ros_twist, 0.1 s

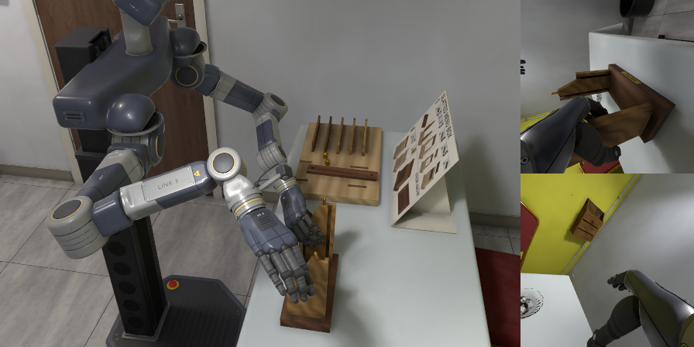R 474 -540 376, 27 -32 -91, 58 -70 42, 96, tips 15 -12 123, 21 106 124, 4 106 125, -13 107 122, -28 104 102. L 496 -126 122, 75 -3 -66, 11 99 9, 50, tips 15 -14 125, 21 -79 126, 4 -79 125, -13 -80 122, -27 -81 109. Base. Camera 547 -1199 1084, -15 80 -58, 99 16 -3

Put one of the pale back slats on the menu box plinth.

right_twist: {linear: {x: 0.000, y: 0.000, z: 0.000}, angular: {x: 0.00, y: 0.00, z: 0.00}}
right_gripper: {position: 0.096}
right_thumb: {thumb_x: 0.000, thumb_y: 0.000, thumb_z: 0.000}
right_index: {index_x: 0.000, index_y: 0.000, index_z: 0.000}
right_middle: {middle_x: 0.000, middle_y: 0.000, middle_z: 0.000}
right_ring: {ring_x: 0.000, ring_y: 0.000, ring_z: 0.000}
right_little: {little_x: 0.000, little_y: 0.000, little_z: 0.000}
left_twist: {linear: {x: -0.101, y: -0.001, z: 0.079}, angular: {x: 0.00, y: 0.00, z: 0.00}}
left_gripper: {position: 0.050}
left_thumb: {thumb_x: 0.000, thumb_y: 0.000, thumb_z: 0.000}
left_index: {index_x: 0.000, index_y: 0.000, index_z: 0.000}
left_middle: {middle_x: 0.000, middle_y: 0.000, middle_z: 0.000}
left_ring: {ring_x: 0.000, ring_y: 0.000, ring_z: 0.000}
left_little: {little_x: 0.000, little_y: 0.000, little_z: 0.000}
cmd_vel: {linear: {x: 0.000, y: 0.000}, angular: {z: 0.00}}
